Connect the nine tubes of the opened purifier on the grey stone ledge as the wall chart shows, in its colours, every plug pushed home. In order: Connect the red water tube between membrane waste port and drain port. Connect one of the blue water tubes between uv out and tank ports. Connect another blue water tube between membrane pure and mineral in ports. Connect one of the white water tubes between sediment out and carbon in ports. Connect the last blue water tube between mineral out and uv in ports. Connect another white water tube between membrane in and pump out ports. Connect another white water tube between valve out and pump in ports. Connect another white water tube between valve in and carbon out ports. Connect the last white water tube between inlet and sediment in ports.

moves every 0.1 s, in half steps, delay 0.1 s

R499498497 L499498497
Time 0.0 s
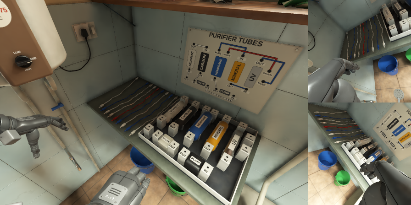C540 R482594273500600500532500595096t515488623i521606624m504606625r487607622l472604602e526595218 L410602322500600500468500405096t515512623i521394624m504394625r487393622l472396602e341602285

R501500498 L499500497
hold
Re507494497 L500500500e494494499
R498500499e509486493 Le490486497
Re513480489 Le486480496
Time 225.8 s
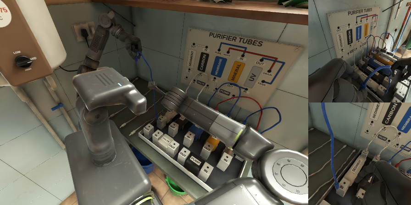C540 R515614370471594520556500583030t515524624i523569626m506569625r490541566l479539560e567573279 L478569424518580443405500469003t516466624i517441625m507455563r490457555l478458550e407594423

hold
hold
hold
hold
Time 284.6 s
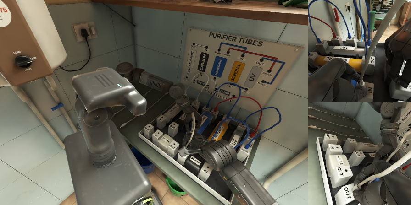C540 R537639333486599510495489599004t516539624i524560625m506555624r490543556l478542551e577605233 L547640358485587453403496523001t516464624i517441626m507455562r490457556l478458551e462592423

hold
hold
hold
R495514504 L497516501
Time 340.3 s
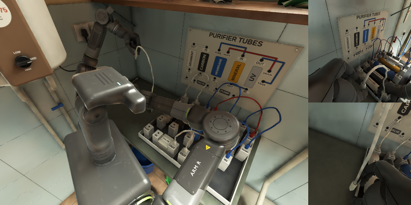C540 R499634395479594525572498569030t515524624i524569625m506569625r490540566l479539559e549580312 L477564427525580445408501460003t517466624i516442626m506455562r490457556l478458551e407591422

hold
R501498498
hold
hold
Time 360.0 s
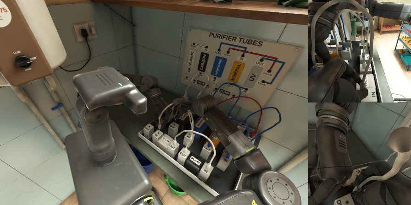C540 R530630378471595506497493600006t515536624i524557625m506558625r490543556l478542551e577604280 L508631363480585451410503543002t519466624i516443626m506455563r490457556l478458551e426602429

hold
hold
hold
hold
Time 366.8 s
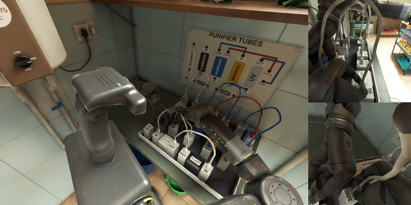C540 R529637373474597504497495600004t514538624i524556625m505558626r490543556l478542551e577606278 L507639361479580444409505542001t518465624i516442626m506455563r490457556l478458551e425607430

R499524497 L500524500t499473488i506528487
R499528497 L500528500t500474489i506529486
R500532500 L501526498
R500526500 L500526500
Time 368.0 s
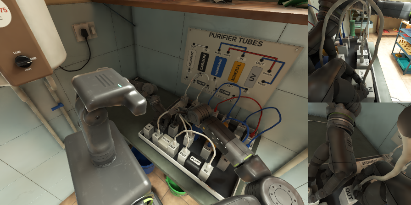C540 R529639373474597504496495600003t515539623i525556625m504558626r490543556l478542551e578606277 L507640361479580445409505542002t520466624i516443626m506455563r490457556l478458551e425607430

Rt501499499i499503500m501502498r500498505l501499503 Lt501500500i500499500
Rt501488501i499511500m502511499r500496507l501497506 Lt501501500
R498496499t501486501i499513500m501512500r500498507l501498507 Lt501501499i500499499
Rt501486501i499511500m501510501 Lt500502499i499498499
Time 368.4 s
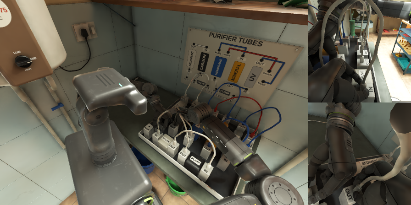C540 R529639373474597504496495600016t515532624i524563625m506564625r490540562l479539555e578606278 L507640361478581445409505542005t521468624i516441626m506455563r490457556l478458551e425607430

Rt500494500i500504500m500503500r500501503 Lt499505500i499493500m500501502r500501501l500501501
Rr500500502l500500501 L500498496t496510501i499488500m500499504r500501502
Rt500501500l500500501 Lt496507501i500491500m500500505r500502506l501502505
Lt496503501i500496500m500500503r500501504l501501504
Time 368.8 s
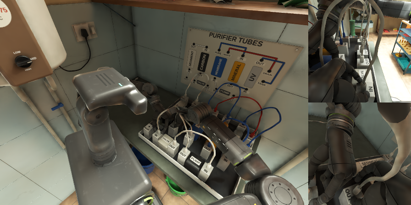C540 R529638374474597504496495600031t515523624i524570625m506570625r490540566l479539559e578605278 L507640361478581445409504542016t519475624i515432626m506455566r490458557l477459552e425607430

Lm500503505l501501506
Lt498499500m500501505r500502503
L500496500m500500505r500502504l501501504
R502490497 L503490507m500500502l500500502
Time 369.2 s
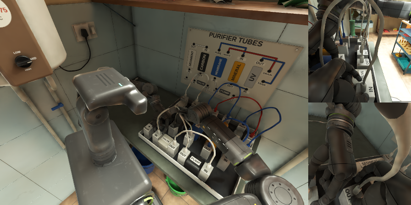C540 R529638373474597504496495600031t516524624i524570625m506570625r490540566l479539560e578605278 L507640361478581445409504542017t515476625i515430626m506457572r490460562l478461558e425607430

R505478499 L507482516m500500502r500500502
R510466499 L515476533r500499501
R513458498 L521472547r500499501l501500500
R517452499 L524470568505500499500r500499501
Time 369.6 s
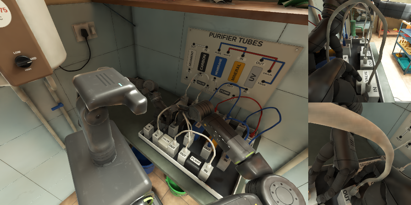C540 R530633374474597504496495600031t516524624i524570625m506570625r490540566l479539560e577603278 L510636367478581445409505542017t515475625i515430626m506457574r490460565l478461559e426606430

R520448498 L521468582508498498500
R520444498 L512472596513498498500
R518444497 L501476603515496498500e488486497
R518444497 L489484612521494496500
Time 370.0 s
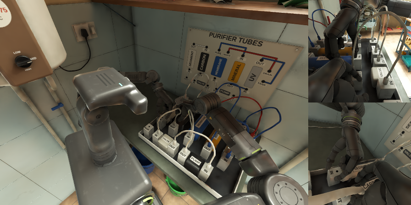C540 R534625374474597504496495600031t516524624i524570625m506570625r490540566l479539560e577600277 L513632382480584449409503541017t515475625i515430626m506457574r490460566l479461559e426606430

R518446497 L480488612524494496500
R518442497 L474494613525494497500
R516438496 L472496614526494495500
R514430492500502500500 L467500613526494495500
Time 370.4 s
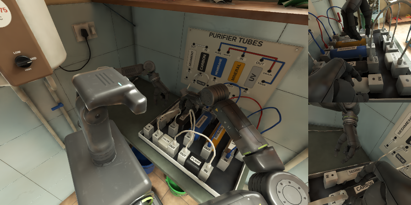C540 R538613374474597504496495600031t516524624i524570625m506570625r490540566l479539560e576594278 L508631408485592463407500537017t515475625i515430626m506457574r490460566l479461559e420604429

R509426489499502502500 L464500611529494494500
R503420488499502502500 L465502609528492496500e475496495
R500420488499502502500 L465502609529492494500e475496495
R494418490499504502500 L463504608529492494500e477498496
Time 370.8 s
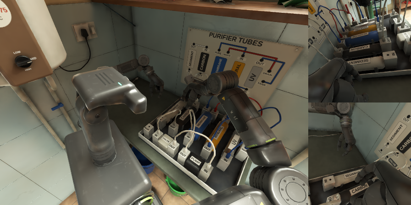C540 R539598372473596504498496600030t516524624i524570625m506570625r490540566l479539560e574587278 L502631430490597479405497532017t515475625i515430626m506457574r490460566l479461559e414604427

R489420491 L460506609531492495500e480502495
R480420495499504502500 L460506609531492495500
R472424497499504502500 L459506608531492495500
R461432500498504503500 L458510605532492493500
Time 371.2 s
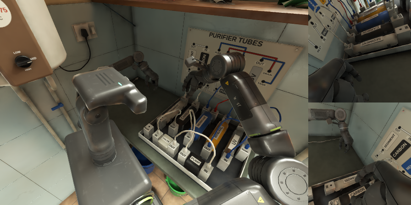C540 R536586372473596503500497600030t516524624i524570625m506570625r490540566l479539560e571581280 L496633449494600495404495527017t515475625i515430626m506457574r490460566l479461559e411605427

R451440504 L457508607532492493500
R444458508499502502500 L458510605532492493500
R438476510499504502500e473468519 L457510607534492494500
R438506510 L456512604534492494500
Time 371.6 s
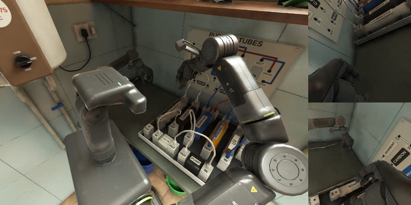C540 R525575373471596503502498600030t516524624i524570625m506570625r490540566l479539560e564572285 L487636474498598517402494520017t515475625i515430626m506457574r490460566l479461559e408606426

R443528510501504503500 L456512604535492493500
R451550508500502504500 L454514605535490493500
R459560506500504504500 L454516605535490493500e491504499
R469570505 L453518602534490494500e494500499
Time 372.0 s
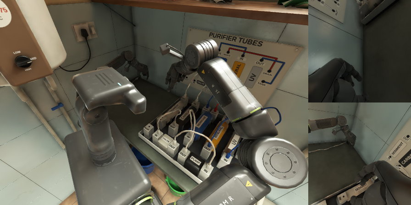C540 R516582375469595503504498600030t516524624i524570625m506570625r490540566l479539560e564572287 L479638492500593536401495514017t515475625i515430626m506457574r490460566l479461559e407608425

R477574503499504502500 L451520601535492493500
R483576501 L450522599536492494500
R487576499498504503500 L447526596536490494500
R487572499 L449528589534492494500
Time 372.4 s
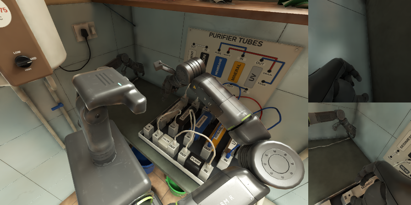C540 R512598377468595503507499600030t516524624i524570625m506570625r490540566l479539560e567578287 L469643515501582558400497507017t515475625i515430626m506457574r490460566l479461559e407609425

R489566498499502502500 L451530578530492492500
R492550498 L463524555524494496500
R497532498500502500500e502504501 L472516535516496496500
R498514496 L486506515508498498500
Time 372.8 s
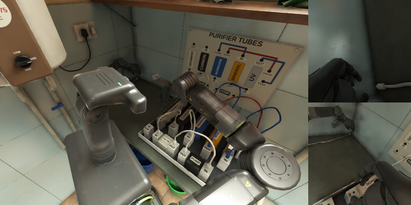C540 R510608377467594503508500600030t516524624i524570625m506570625r490540566l479539560e568582288 L461648527501572569400499502017t515475625i515430626m506457574r490460566l479461559e408611426

hold
hold
hold
L500508496507500500500
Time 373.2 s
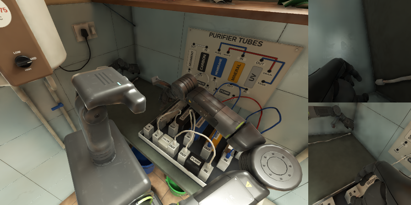C540 R510609377467594503508500600030t516524624i524570625m506570625r490540566l479539560e569582287 L460649529501571571400500502017t515475625i515430626m506457574r490460566l479461559e408612426

L501520494514502499500
L500540493523502500500
L501552491529502499500
L501556491526502499500
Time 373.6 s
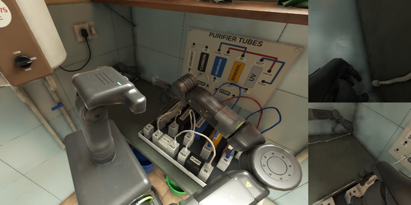C540 R510609377467594503508500600030t516524624i524570625m506570625r490540566l479539560e569582287 L460654529502563577400500503017t515475625i515430626m506457574r490460566l479461559e405613424

L500546493519502500500
L500530496
L499518497
hold
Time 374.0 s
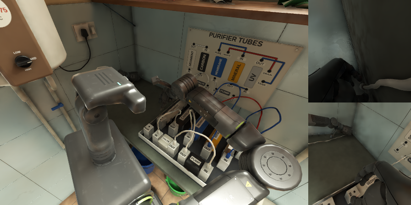C540 R510609377467594503508500600030t516524624i524570625m506570625r490540566l479539560e569582287 L460662529503554584400500504017t515475625i515430626m506457574r490460566l479461559e402616423

hold
L500498496500500500500t501501500
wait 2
Lt501497500i500505500
Lt501495500i501507500
hold
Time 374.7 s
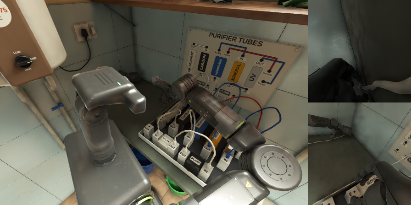C540 R510609377467594503508500600030t516524624i524570625m506570625r490540566l479539560e569582287 L460663529503554584400500503015t514474625i515432626m507457574r490460566l479461559e402616423

Lt501495500i501508500
Lt501495500i501508499
Li501509499
Lt500495500i501509499
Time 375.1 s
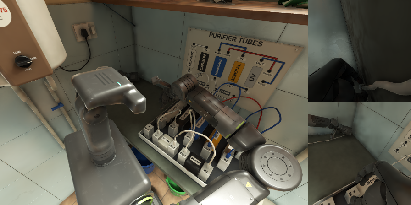C540 R510609377467594503508500600030t516524624i524570625m506570625r490540566l479539560e569582287 L460663529503554584400500504008t515470625i515438626m507457574r490460566l479461559e402616423

Lt501497499i501505499
Lt501490497i502511496m500500498r500500498l500500499
Lt502485495i503516494m500500497r500500497l500500497
Lt502484494i503517493
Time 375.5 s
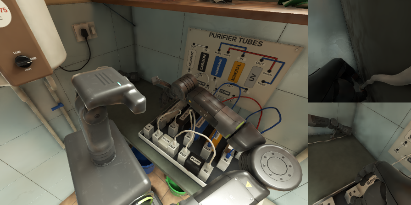C540 R510609377467594503508500600030t516524624i524570625m506570625r490540566l479539560e569582287 L460662529503554584400500504004t515467624i516441626m507457573r490460565l479461559e402616423

Lt501484495i503517494m500500497r500500497
Lt501485495m500500497r500500497l501499498
Lm500500497l501499498
Lm500500497r500500497l501499498
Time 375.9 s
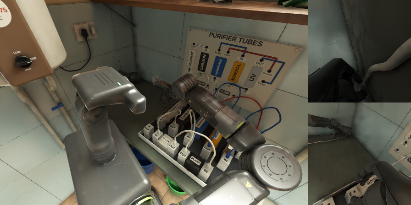C540 R510609377467594503508500600030t516524624i524570625m506570625r490540566l479539560e569582287 L460662529503554584400500504002t515466624i516441626m507456569r490460561l479460556e402616423

Lm500500497l500500498
Lm500500497r500499497l500500498
L502498497
L507496492500502500500m500500497r500499498l500499498
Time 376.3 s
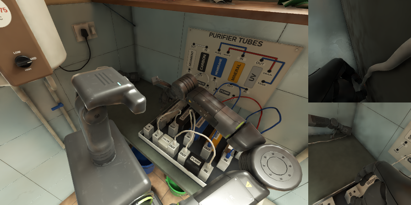C540 R510609377467594503508500600030t516524624i524570625m506570625r490540566l479539560e569582287 L460662529503554584400500504002t515466624i516441626m507456566r490460558l479460553e402616423

L516494481500508500500
L530492469500514500500
L542492457500518500500t501490497i502512496m500499499r499499499l500499499
L548492452500520500500t500494499i501508498
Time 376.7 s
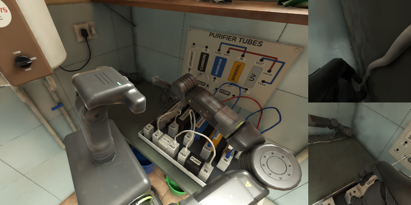C540 R510609377467594503508500600030t516524624i524570625m506570625r490540566l479539560e569582287 L464662525508554584400500509002t515466624i516442626m507456564r490459557l478459552e401616423

L549494450500520500500r500498500
L550494451500520500500i501508497r500499500
L553496450500522500500m500500501l501501501
L553496450500522500500
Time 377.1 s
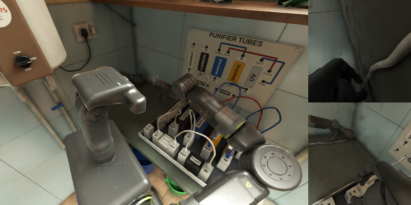C540 R510609377467594503508500600030t516524624i524570625m506570625r490540566l479539560e569582287 L474662516519554582403500522004t515468625i516442626m507455563r490457556l478458551e399615422

L551496449500522500500
L550496451500522500500
L549496453500522500500
L547498456500520500500
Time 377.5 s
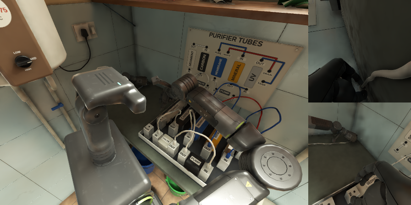C540 R510609377467594503508500600030t516524624i524570625m506570625r490540566l479539560e569582287 L484662507530554578407500536004t515468625i516442625m507455564r490457557l479459552e399616422

L539498463500516500500
L525500473500512500500
L514500485t500496499i500503499
Lt500499500i500500501
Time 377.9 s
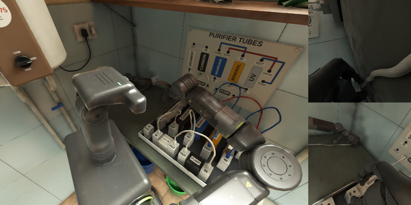C540 R510609377467594503508500600030t516524624i524570625m506570625r490540566l479539560e569582287 L491662501538554575411500545004t515468625i516442625m507455564r490457557l479459552e401616423

Lt500501500i500499500
Lt500502500i500499500
Lt500502500i500498499
Lt500503500i499497500
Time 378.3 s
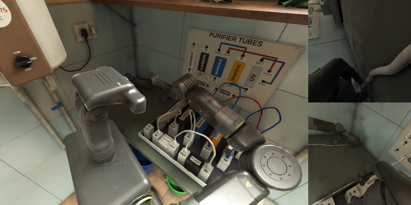C540 R510609377467594503508500600030t516524624i524570625m506570625r490540566l479539560e569582287 L492662501538554575411500546007t515470625i516440626m507455564r490457557l479459552e401617423

Lt500505500i499492500m500500502r500501502l500501502
L500496496i499491500m500501507r500503504l500501504
Li500491500r500502506l500501503
Li500498500m499499504r500500504l501502503
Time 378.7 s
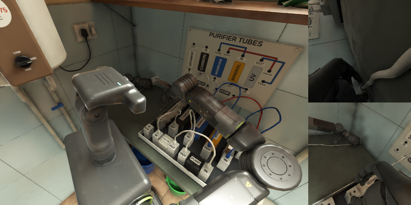C540 R510609377467594503508500600030t516524624i524570625m506570625r490540566l479539560e569582287 L492663501538554575411500546015t514474625i515432625m507456568r490460560l478460554e401617423

Lt501500499i500501500m499500502r500500503l501502503
Lm500500502r500500502
L499492497i500502500m500500502r500500502
L499486497m500500502r500500502l500500501
L499478497497504501500t500499500m500500502r500500502e502488504
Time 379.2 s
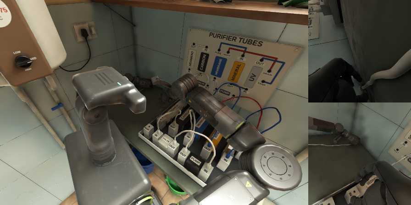C540 R510609377467594503508500600030t516524624i524570625m506570625r490540566l479539560e569582287 L492662501538554575411500546016t515475624i515432625m506456572r490460564l479462558e401617423

L500470500493510503500l500499501e510490503
L499464502490516508500
R499498497 L497466501487520511500l500499501
L497466501484522511500
